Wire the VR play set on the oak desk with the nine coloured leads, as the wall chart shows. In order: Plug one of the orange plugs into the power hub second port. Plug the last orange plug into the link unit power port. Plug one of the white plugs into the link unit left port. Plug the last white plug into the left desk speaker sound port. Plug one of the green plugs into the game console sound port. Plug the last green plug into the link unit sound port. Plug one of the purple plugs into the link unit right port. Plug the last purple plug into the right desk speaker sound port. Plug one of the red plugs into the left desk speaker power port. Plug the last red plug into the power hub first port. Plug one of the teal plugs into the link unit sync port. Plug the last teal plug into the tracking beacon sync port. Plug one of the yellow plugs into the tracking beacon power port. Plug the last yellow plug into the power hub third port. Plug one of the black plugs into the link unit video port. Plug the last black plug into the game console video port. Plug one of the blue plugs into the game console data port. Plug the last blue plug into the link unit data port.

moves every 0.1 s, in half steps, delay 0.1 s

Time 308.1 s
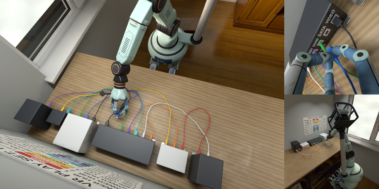C566 R454700309481565426518576562004t500498638i514502644m486501644e506603407

R488536466
R494520479
hold
hold
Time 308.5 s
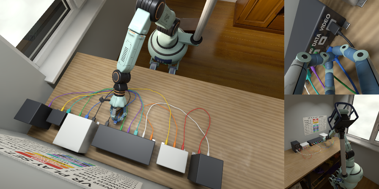C566 R452705304480565427518576562004t500498639i514502644m486501644e504607403

Rt500504498i463490470m538491470
R501502498498500501500
R499504488494500502500
R494506481493498504500t500503498m537491470
